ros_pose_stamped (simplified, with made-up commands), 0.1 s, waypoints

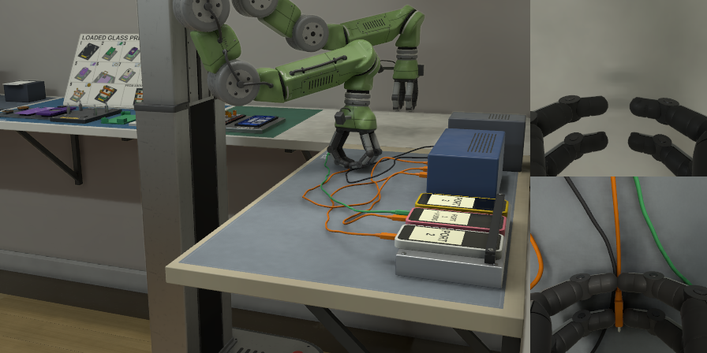R 327 2 852, -3 -12 -99, -98 20 0, 0, tips 18 -8 131, 18 6 131, -18 11 130, -18 -11 130. L 365 441 919, 0 0 -100, -1 100 0, 18, tips 18 16 130, 18 -17 130, -18 -17 130, -18 17 130. Base. Camera 714 -1482 1251, -37 89 -26, 93 38 -2
right_pose: {position: {x: 0.3268, y: 0.0022, z: 0.8523}, orientation: {x: 0.631, y: -0.774, z: 0.038, w: 0.047}}
right_gripper: {position: 0.0000}
right_thumb: {thumb_x: 0.0184, thumb_y: -0.0077, thumb_z: 0.1308}
right_index: {index_x: 0.0184, index_y: 0.0064, index_z: 0.1308}
right_middle: {middle_x: -0.0184, middle_y: 0.0108, middle_z: 0.1305}
right_ring: {ring_x: -0.0184, ring_y: -0.0111, ring_z: 0.1302}
left_pose: {position: {x: 0.3649, y: 0.4412, z: 0.9192}, orientation: {x: 0.003, y: -1.000, z: 0.002, w: 0.001}}
left_gripper: {position: 0.0175}
left_thumb: {thumb_x: 0.0181, thumb_y: 0.0165, thumb_z: 0.1303}
left_index: {index_x: 0.0184, index_y: -0.0170, index_z: 0.1302}
left_middle: {middle_x: -0.0184, middle_y: -0.0171, middle_z: 0.1304}
left_ring: {ring_x: -0.0184, ring_y: 0.0169, ring_z: 0.1305}
base: {forward: 0.0000, left: 0.0000, turn_left: 0.000}

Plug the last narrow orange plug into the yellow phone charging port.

right_pose: {position: {x: 0.3285, y: 0.0028, z: 0.8642}, orientation: {x: 0.630, y: -0.774, z: 0.037, w: 0.048}}
right_gripper: {position: 0.0003}
right_thumb: {thumb_x: 0.0184, thumb_y: -0.0021, thumb_z: 0.1302}
right_index: {index_x: 0.0184, index_y: 0.0010, index_z: 0.1303}
right_middle: {middle_x: -0.0184, middle_y: 0.0106, middle_z: 0.1300}
right_ring: {ring_x: -0.0184, ring_y: -0.0109, ring_z: 0.1298}
left_pose: {position: {x: 0.3647, y: 0.4414, z: 0.9192}, orientation: {x: 0.003, y: -1.000, z: -0.002, w: -0.001}}
left_gripper: {position: 0.0182}
left_thumb: {thumb_x: 0.0181, thumb_y: 0.0164, thumb_z: 0.1303}
left_index: {index_x: 0.0184, index_y: -0.0168, index_z: 0.1301}
left_middle: {middle_x: -0.0184, middle_y: -0.0174, middle_z: 0.1304}
left_ring: {ring_x: -0.0184, ring_y: 0.0172, ring_z: 0.1305}
base: {forward: 0.0002, left: -0.0001, turn_left: 0.001}
